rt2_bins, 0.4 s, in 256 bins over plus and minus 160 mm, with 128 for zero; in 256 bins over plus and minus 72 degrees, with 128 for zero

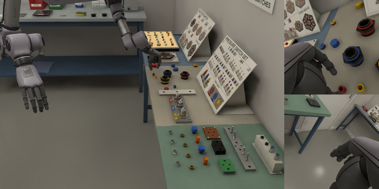R 350 -300 213, 0 0 -100, 100 0 0, 96, tips 15 -12 123, 26 105 124, 5 106 125, -16 106 122, -40 102 103. L 48 463 59, 0 0 -100, 17 -99 1, 19, tips 15 -23 124, 23 -70 126, 5 -43 74, -11 -40 66, -27 -37 59. Base. Camera 1361 -521 781, -72 49 -49, 56 83 1

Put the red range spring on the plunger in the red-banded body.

0 128 128 128 128 128 128 0 128 128 128 128 128 128 128 128 128 128 128 128 128 128 128 122 130 125 128 128 131 205 128 128 128 128 128 128 128 128 128 128 128 128 128 128 128 128 128 128
